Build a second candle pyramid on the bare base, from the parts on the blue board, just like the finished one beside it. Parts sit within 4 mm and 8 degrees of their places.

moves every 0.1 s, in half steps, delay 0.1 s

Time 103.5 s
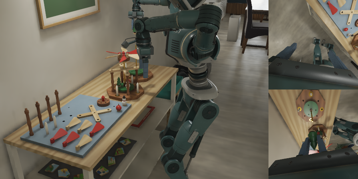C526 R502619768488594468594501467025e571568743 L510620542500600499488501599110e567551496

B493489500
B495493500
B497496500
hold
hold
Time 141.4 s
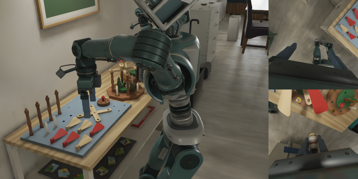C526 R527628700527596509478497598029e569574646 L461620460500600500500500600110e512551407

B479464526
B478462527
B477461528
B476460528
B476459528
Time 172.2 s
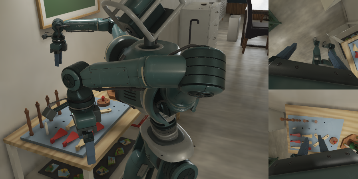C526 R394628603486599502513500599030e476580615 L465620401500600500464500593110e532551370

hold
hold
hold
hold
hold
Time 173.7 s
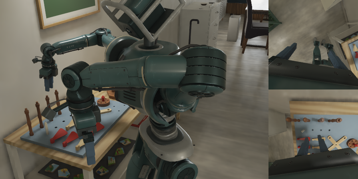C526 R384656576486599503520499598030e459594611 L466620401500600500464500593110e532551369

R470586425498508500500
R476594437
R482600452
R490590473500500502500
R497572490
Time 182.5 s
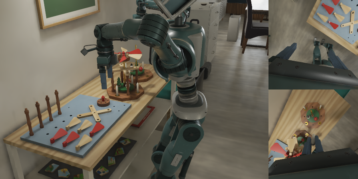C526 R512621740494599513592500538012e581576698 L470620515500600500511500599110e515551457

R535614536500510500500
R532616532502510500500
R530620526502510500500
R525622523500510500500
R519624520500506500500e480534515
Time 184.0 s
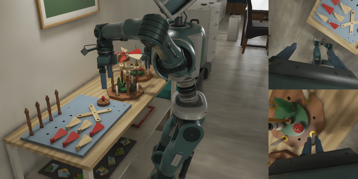C526 R525694753496599514596500527012e568592704 L470620515500600500511500599110e515551457

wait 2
R498502500
R496508501
R496510501
R498512500
R500512500
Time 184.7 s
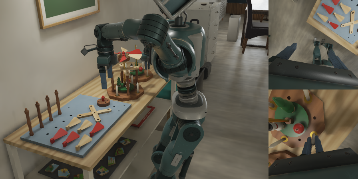C526 R524695753496599514596500527012e567593704 L470620515500600500511500599110e515551457

R500512500
R500512500
R500512500
R500512500
R500514500
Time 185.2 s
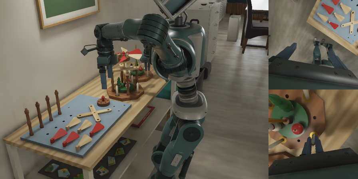C526 R524698753496599514596500527012e566595705 L470620515500600500511500599110e515551457

R500516500
R500516500
R500514500
hold
hold
R500502502
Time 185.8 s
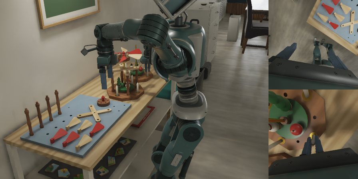C526 R524700753496599514596500527012e565596705 L470620515500600500511500599110e515551457

hold
hold
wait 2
R500500500
hold
hold
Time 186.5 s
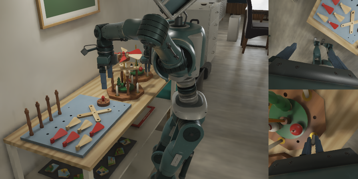C526 R524700753496599514596500527012e565596705 L470620515500600500511500599110e515551457

hold
R500500500500500500512
hold
hold
hold
R500492500
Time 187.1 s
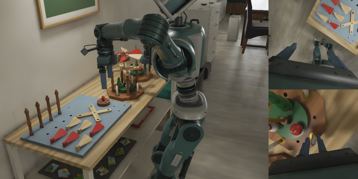C526 R524700753496599514596500527024e565596705 L470620515500600500511500599110e515551457

R500466500
R498436500500500500514
R496408499
R491392495
R485382492
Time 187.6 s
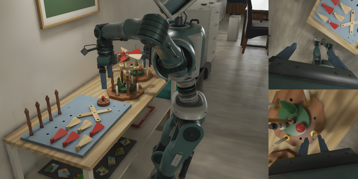C526 R524688753496599514596500527036e570590704 L470620515500600500511500599110e515551457

R474380489498498500500
R466382484496496501500
R457388479496496499500e508494497
R446392475496496499500e496506502
R438396470494496499500
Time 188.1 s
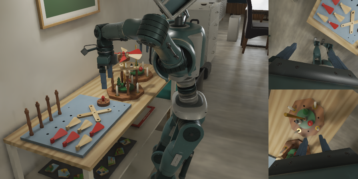C526 R517657749496599513596500529038e578582700 L470620515500600500511500599110e515551457

R431402466492494497500
R431412466492492497500
R440430469
R455450478
R474474489
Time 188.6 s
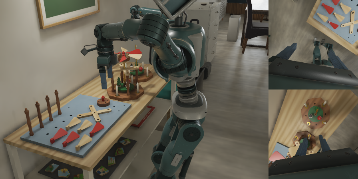C526 R501632741497600508594500534038e569588704 L470620515500600500511500599110e515551457

hold
hold
hold
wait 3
R498502500
hold
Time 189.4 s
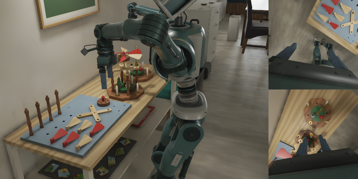C526 R498628740497600507594500534038e565590704 L470620515500600500511500599110e515551457

hold
hold
B500501501
B502505507
B505512516
R498498496 B509520525
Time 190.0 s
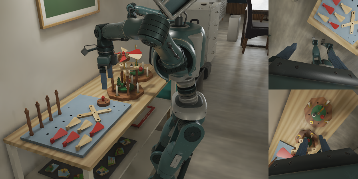C526 R495629738497600507594500535038e564591704 L471620513499600499510501599110e515551456

B511527533
B513532538
B513534541
B513533541
B512531539
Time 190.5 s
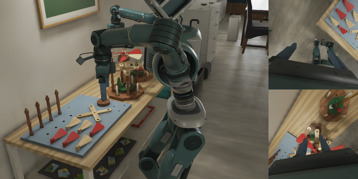C526 R466629713496600507588500547038e540591690 L471620487500600500497500600110e522551438

B511527533
B508521526
B505513517
B502506508
B504505508
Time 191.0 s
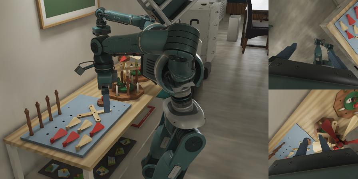C526 R446628692496600507583500556038e521591675 L474620467500600500487500599110e531551422

B510511517
B518520531
B524527541
B527532547
B527533549
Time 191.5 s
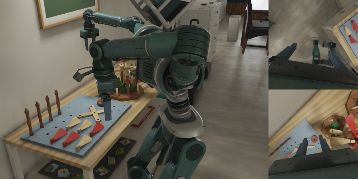C526 R426629672495600506577500563038e504591664 L475620451500600500478500598110e535551413

B525531546
B522525539
B516518529
B509510517
hold
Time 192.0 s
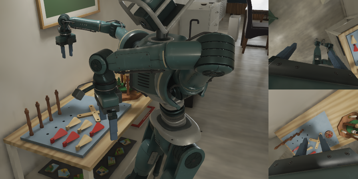C526 R399628637495600506568500574038e476591639 L479620426500600500464500593110e545551396

hold
hold
hold
hold
hold
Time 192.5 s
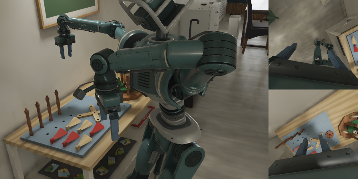C526 R399629637494600505567500574038e475591638 L479620426500600500464500593110e546551395

hold
R490520485
R478540469498498498500
R464562452498494496500
R456576443495494495500
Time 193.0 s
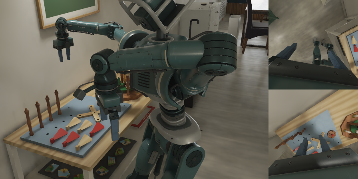C526 R396634633495600504567500575038e473592637 L479620426500600500464500593110e546551395

R451582436495494495500
R451582436496496497500
R456586439498496496500
R463588448498496496500
R476580467498496498500
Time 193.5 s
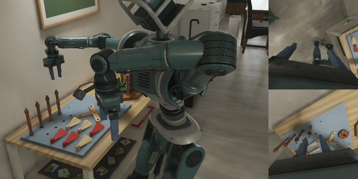C526 R384656617500600501563500578038e459606629 L479620426500600500464500593110e546551395

R488564485
R498536496
hold
hold
hold
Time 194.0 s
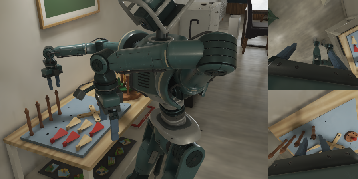C526 R381667613500600500562500579038e456612626 L479620426500600500464500593110e546551395

hold
hold
hold
R500500502
R502498502
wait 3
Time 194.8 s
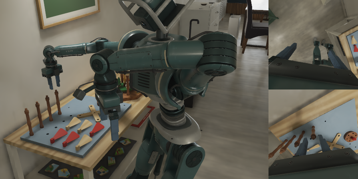C526 R382667614500600500562500579038e456611626 L479620426500600500464500593110e546551395

R503528496
R507554493
R507562495
R504552498
R502530500
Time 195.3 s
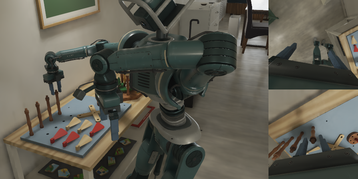C526 R383677613500600500562500579038e456614626 L479620426500600500464500593110e546551395

R502512500
R500500500
hold
R500498500500500500461
R500500500
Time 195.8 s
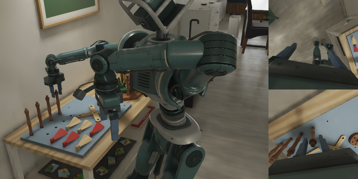C526 R383679612500600500562500579038e456615626 L479620426500600500464500593110e546551395

hold
hold
hold
hold
R500498500
R500482500
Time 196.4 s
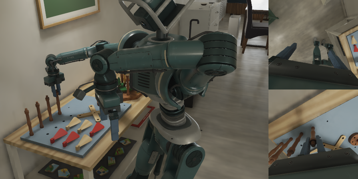C526 R383679612500600500562500579020e456615626 L479620426500600500464500593110e546551395

R498462500
R498440500
R500424500
R500410500
R500408500
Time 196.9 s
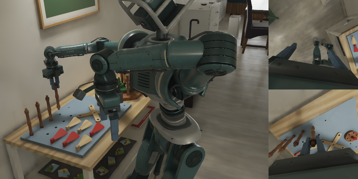C526 R383665612500600500562500579020e457611627 L479620426500600500464500593110e546551395

R500420500
R500442500
R500470500
hold
hold
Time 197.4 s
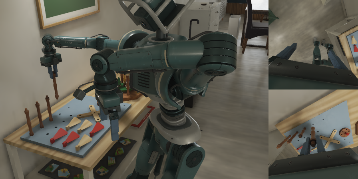C526 R383650613500600500562500579020e456607627 L479620426500600500464500593110e546551395

R500500500
B499499500
B496497499
B491491496
B484485494
B478479491
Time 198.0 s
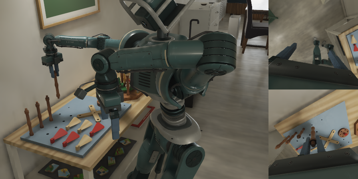C526 R385650616500600500562500578020e457607629 L480620429500600500465500593110e546551397

B472474489
B468470488
B465467487
B463465486
B462464485
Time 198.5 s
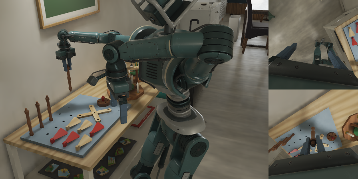C526 R400650642500600500566500575020e471607650 L486620451500600500469500595110e551551415

B462465486
B464467487
B468470488
B472474489
B477478491
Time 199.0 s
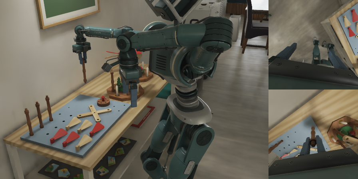C526 R418650672500600500569500572020e490607677 L495620477500600499473501596110e558551438

B483484493
B490490496
B496496498
B498496499
B495492497
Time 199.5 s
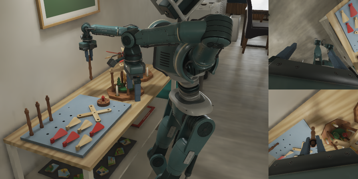C526 R424650682500600500571500571020e498607688 L498620486500600499475500597110e561551447

B490486495
B485480493
B481475492
B478471491
B476468489
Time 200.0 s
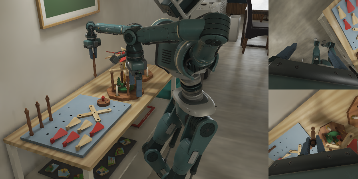C526 R431650696500600500572500569020e504607698 L501620498500600500477500597110e562551456

B474466488
B473464487
R500500500 B473463487
B473463488
B474465488
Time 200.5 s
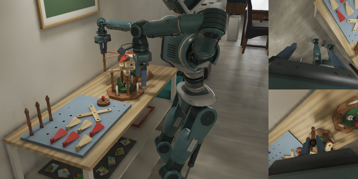C526 R447650723500600500575500566020e519607721 L507620522500600500482500598110e566551477

B476467489
B478470489
B480474491
B483478492
B487483494
